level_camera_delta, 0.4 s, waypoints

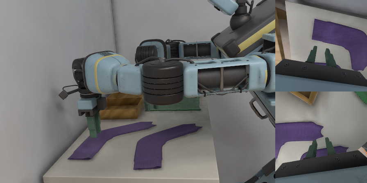R 27 348 1155, 1 100 1, 85 -1 53, 29. L -166 346 924, 1 100 1, 22 -1 97, 28. Base. Camera 1206, -2 24 97, 100 8 0

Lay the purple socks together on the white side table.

R474537486500520501500 L465537497500502501500 B500500500
